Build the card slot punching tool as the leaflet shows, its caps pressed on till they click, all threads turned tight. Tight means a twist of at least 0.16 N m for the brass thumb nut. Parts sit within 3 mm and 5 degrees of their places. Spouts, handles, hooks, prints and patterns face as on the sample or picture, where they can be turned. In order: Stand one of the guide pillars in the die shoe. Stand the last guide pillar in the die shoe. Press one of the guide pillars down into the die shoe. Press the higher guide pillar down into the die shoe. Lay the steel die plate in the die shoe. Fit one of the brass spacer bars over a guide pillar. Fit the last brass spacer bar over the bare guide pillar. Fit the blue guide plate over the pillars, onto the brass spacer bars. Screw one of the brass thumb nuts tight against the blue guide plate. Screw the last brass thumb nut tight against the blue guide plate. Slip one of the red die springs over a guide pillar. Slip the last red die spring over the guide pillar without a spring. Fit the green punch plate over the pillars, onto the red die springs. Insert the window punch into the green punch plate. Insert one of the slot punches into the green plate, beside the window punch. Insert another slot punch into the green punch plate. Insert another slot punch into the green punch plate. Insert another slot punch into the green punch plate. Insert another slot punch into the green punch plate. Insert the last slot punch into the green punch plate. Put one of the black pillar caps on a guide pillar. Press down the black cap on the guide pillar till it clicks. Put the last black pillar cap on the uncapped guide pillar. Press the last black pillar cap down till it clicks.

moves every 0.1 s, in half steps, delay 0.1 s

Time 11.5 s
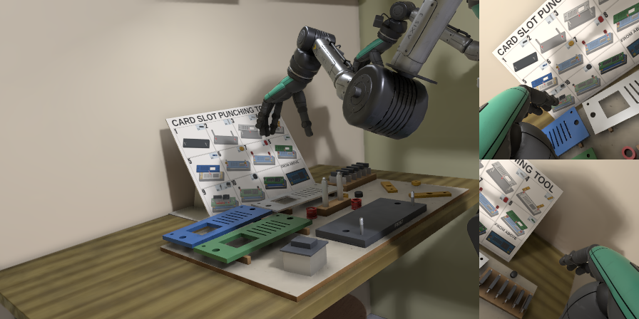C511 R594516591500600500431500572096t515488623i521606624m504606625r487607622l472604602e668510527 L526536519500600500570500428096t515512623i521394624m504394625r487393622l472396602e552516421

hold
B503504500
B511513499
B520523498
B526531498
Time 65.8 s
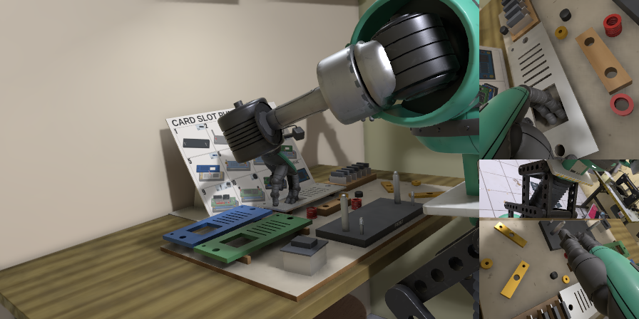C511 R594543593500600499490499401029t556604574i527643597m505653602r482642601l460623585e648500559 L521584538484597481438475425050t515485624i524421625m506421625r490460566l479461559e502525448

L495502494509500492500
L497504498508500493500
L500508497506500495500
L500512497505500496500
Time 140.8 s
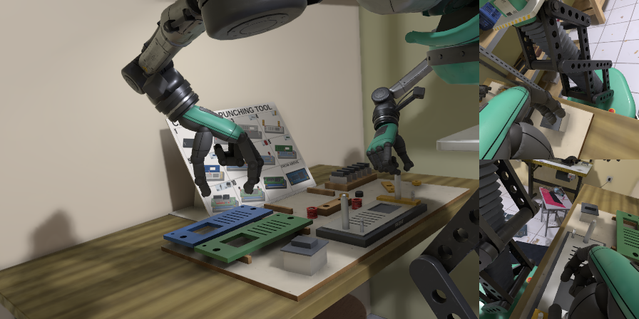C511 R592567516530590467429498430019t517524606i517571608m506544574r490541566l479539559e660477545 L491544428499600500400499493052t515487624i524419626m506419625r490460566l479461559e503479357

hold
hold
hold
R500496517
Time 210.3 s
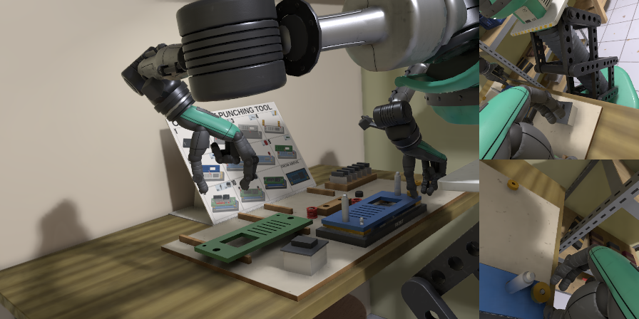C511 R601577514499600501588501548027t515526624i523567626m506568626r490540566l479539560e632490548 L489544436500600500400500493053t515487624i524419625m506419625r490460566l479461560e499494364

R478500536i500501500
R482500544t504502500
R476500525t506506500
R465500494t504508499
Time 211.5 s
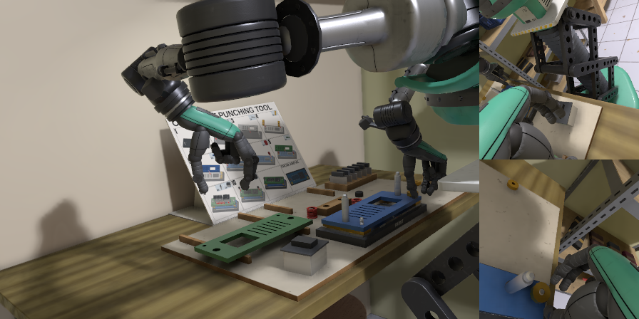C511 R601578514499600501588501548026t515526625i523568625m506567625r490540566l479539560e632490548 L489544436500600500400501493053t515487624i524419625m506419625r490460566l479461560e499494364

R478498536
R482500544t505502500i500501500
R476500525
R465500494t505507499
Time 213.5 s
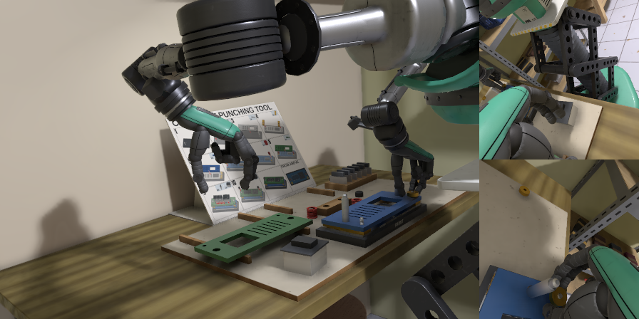C511 R596577517499600500588501548026t516527624i524568625m507569625r490540566l479539560e631489548 L489544436500600500400500493053t515487624i524419625m506419625r490460566l479461560e499494364

R504500498t499499500
hold
R499500502500498500500t500501500i500499500m500499500
R500500500500474500500t500501500
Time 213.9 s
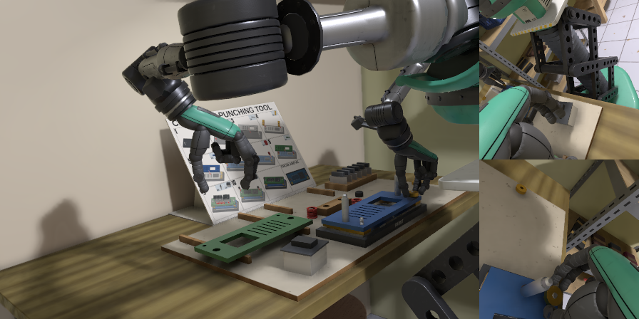C511 R597578517499600500588501548026t515526624i524568625m506567626r490540566l479539560e631489548 L489544436500600500400500493053t515487624i524419625m506419625r490460566l479461560e499494364

R501502498500446500500e482480497
R501502498500454500500
R500502500500480500500
hold
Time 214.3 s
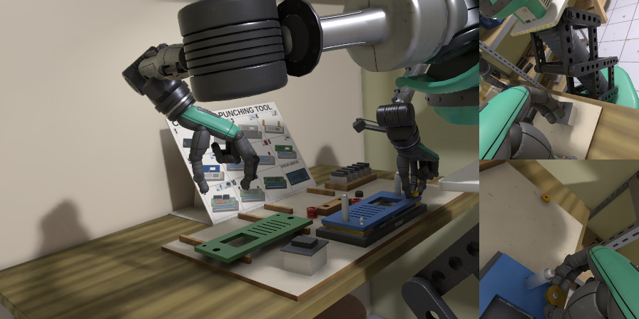C511 R597578516499600500571501570025t515527624i524567625m506567626r490540566l479539560e629487547 L490544436500600500400500493053t515487624i524419625m506419625r490460566l479461560e499494364

hold
Rt500502500i500499500m500498500
R500498500500502500500t500505500i500495500m500495500
R500498500501516498500m500494500
R500498500501530498500t499500500i500495500m500494500
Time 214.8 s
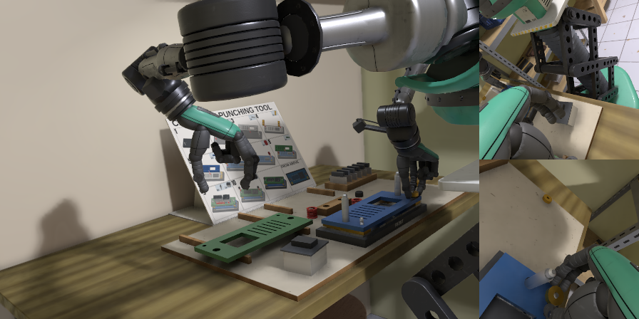C511 R597578517499600500571501570022t515528625i524565625m506565626r490540566l479539560e629487547 L490544436500600500400500493053t515487624i524419625m506419625r490460566l479461560e499494364

R500500500500536500500t501508498i499497499m500496498
R500500500499538502500t503522493i498492497m500491495r500501498l500500498
R500500500499538502500t505534486i498486495m499485492r500500497
R501500498500538500500i498487495r500500497l500500497
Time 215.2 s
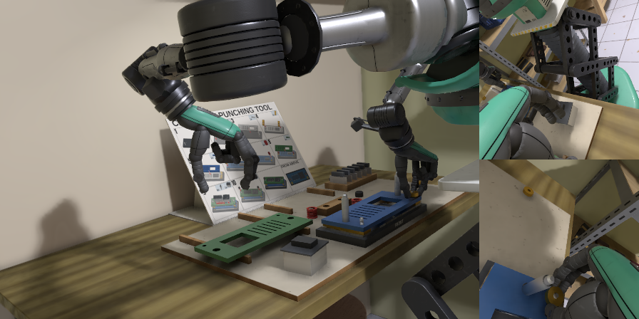C511 R597578517499600500586500551019t514529624i523562625m506564626r490540566l479540559e630489547 L490544436500600500400500493053t515487624i524419625m506419625r490460566l479461560e499494364

R501498498500538500500t504524491i499491496m499487494r500500497
R501498498500538500500t505526490i498490496m499485493r500500497l501500498
R501498498500538500500t506529488i498488496m499483492r500500497l501501498
R501498498500538500500t507532485i497487495m499481491r500500497l500501498
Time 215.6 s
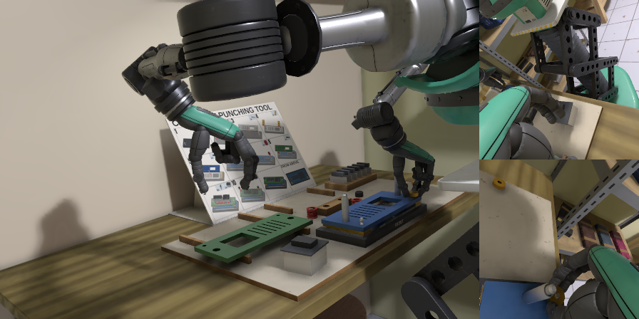C511 R597578517499600501598500522016t513531624i524561624m506564626r490540561l479540556e633491548 L489544436500600500400500493053t515487624i524419625m506419625r490460566l479461560e499494364

R502498497500538500500l500500498e512500501
R502498497500536500500r500501497l500500498
R502498497499524502500t507532486i498487495l500500498
R501498496
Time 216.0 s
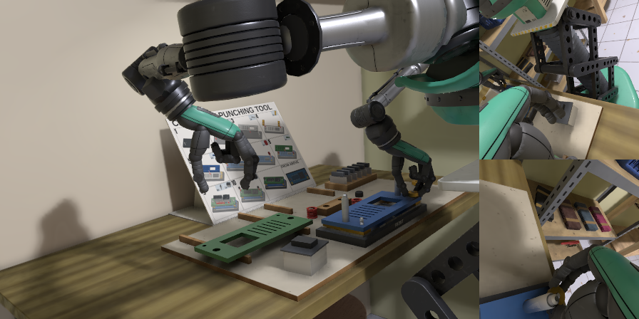C511 R597578517500600501600500498016t513532624i523561624m506564626r491540559l479540553e635491548 L489544436500600500400500493053t515487624i524419625m506419625r490460566l479461560e499494364

hold
Rr499501499l500501499
R501498498
hold
R500498497t509532485m499481490r500502499
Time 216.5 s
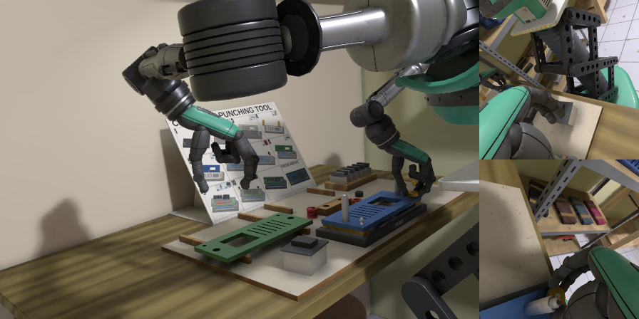C511 R597578517499600501600501494016t513532624i524560624m506564626r490542556l478541551e636491548 L490544436500600500400500493053t515487624i524419625m506419625r490460566l479461560e499494364

hold
R500500500
hold
R501498498
hold
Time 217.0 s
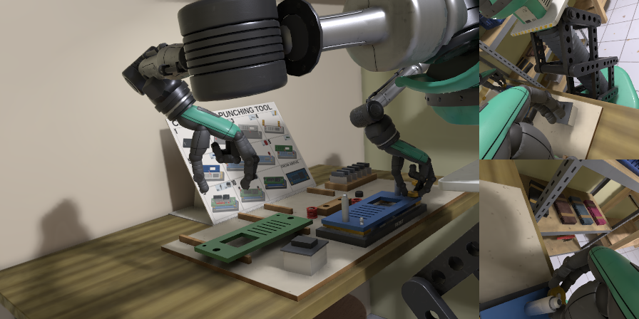C511 R597578518499600501600501495015t515532624i524560624m505565625r490543556l478541551e636491548 L490544436500600500400500493053t515487624i524419625m506419625r490460566l479461560e499494364

R500500500500500500500
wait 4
Rt503518494i499493498m501489496
Rt500502500i500499500m500499500
Rt500499500i500501500m500501500
Rt500499500i500501500m499501500
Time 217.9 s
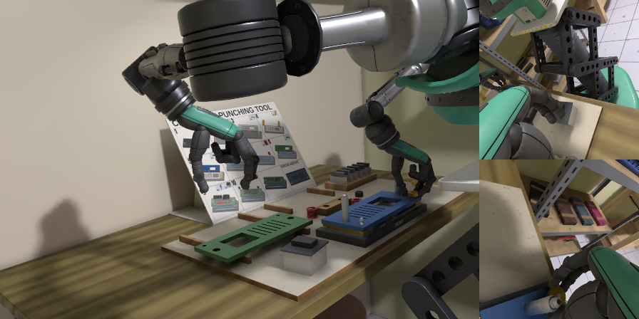C511 R597578518499600501600501495017t515531624i524561625m505565626r490543556l478541551e636491548 L490544436500600500400500493053t515487624i524419625m506419625r490460566l479461560e499494364

Rt501499499i500502499m499502499
Rt501499500i500502500
Rt501499500
Rt500499500
R501498498500486500500t500498500i500501500m501499500r500499502l500499503
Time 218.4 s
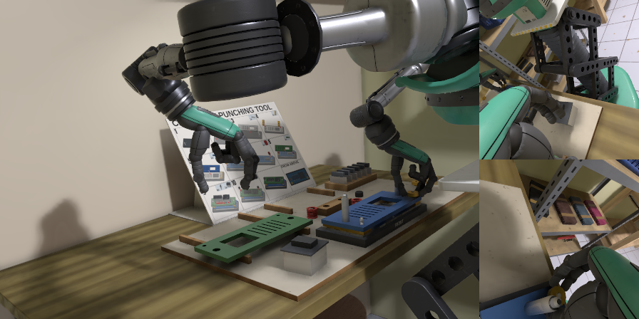C511 R597578518499600501600501495022t516529624i524564625m504568625r490543556l478541551e636491548 L490544436500600500400500493053t515487624i524419625m506419625r490460566l479461560e499494364

R501498496500458500500i500501500r500498506
R501498496500436500500i500502501m502499501r500498504l501497504
R501498496500426500500r500497504l501499504
R500498497501424498500m501500500r500498504l501499504e474480498
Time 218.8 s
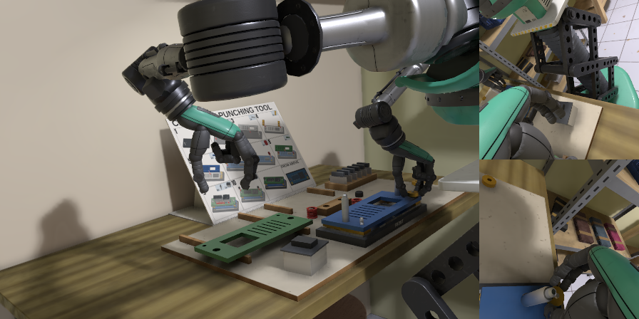C511 R597578517499600500596501528024t515527624i524566625m506567625r490541560l479539555e633491548 L490544436500600500400500493053t515487624i524419625m506419625r490460566l479461560e499494364

R501500498501424498500
R500500500500438500500l500500502
R500498500500468500500r500501502
hold
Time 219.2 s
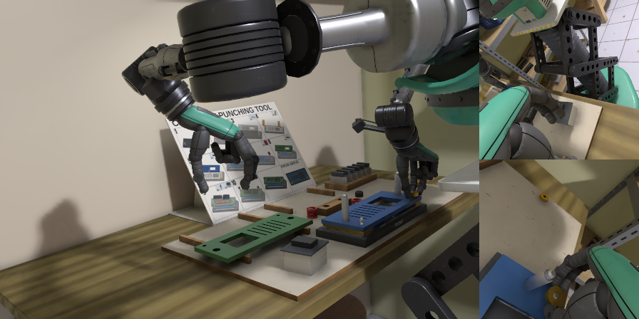C511 R597578517499600500571500570025t516527624i524566626m506567625r490539564l479539559e629487547 L490544436500600500400500493053t515487624i524419625m506419625r490460566l479461560e499494364

hold
Rt499501501i500497500m500498501
R500502497500502500500t499506501i500494500m500495501
R500500497500516500500i500494500m500495500
R500500500500530500500t500506500i500499500m500498499
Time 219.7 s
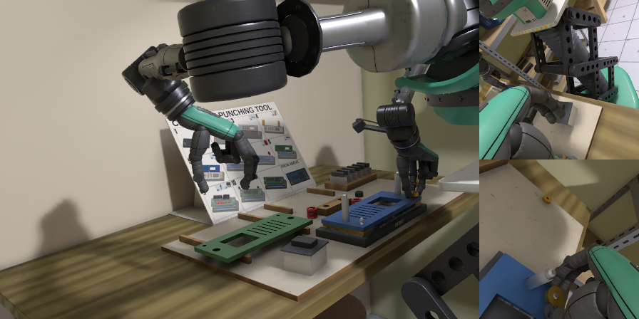C511 R597578517500600500571500570021t515528625i524564626m506565626r490540566l479539559e629487547 L490544436500600500400500493053t515487624i524419625m506419625r490460566l479461560e499494364

R500500500500538500500t501512496i498492497m500492496r500500499
R500500500500538500500t504525490i497486495m499486494r500500497l501500498
R500500500500538500500t506534484i497481492m499481491e506502502
R501500498500538500500i497482493r500500497l501500497
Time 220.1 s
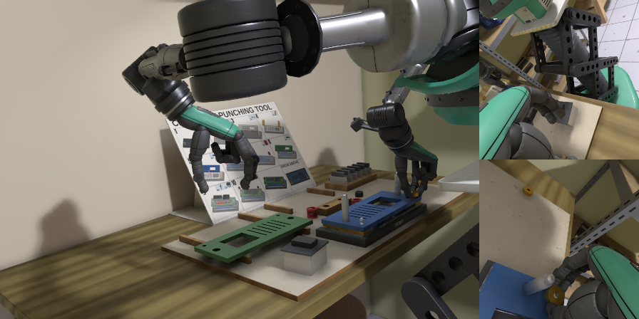C511 R597578517500600501586500551017t513531624i524562626m506564625r490540564l479539559e630489547 L489544436500600500400500493053t515487624i524419625m506419625r490460566l479461560e499494364

R501498498500538500500t509533485r500500497
R501498498499538502500l501500498
R503498500499538502500t512532485r500500497l500500498
R501498498500538500500
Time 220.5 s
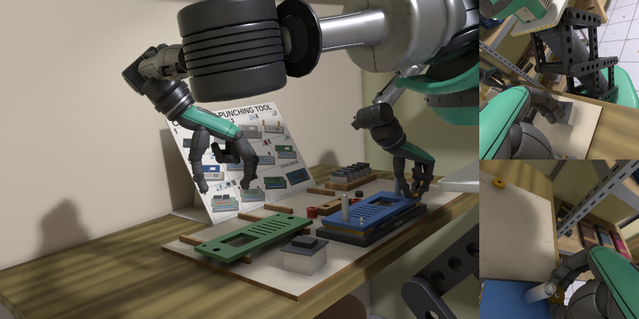C511 R597578517499600501597500525014t509533623i526560625m507564625r490540561l479539556e632490548 L489544436500600500400500493053t515487624i524419625m506419625r490460566l479461560e499495364

R501498498500538500500t514531486i495485494r500501497l500500498
R501498498500536500500
R501498498499524502500t516530486l500501498
Rt517530486r499501499
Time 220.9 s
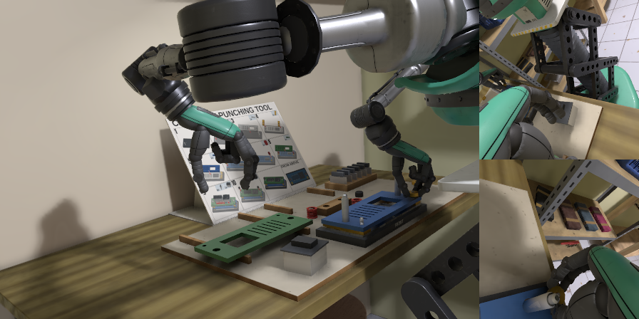C511 R597578517500600501600500499014t508533623i526559625m507564625r491541558l479539553e635492548 L489544436500600500400500493053t515487624i524419625m506419625r490460566l479461560e499495364

R501498496
R500498497500502500500t518531486r499501499l500501499
Rt514524491i496488495m498487494r500501499
Rt504509498i499495499m499496499r501500500
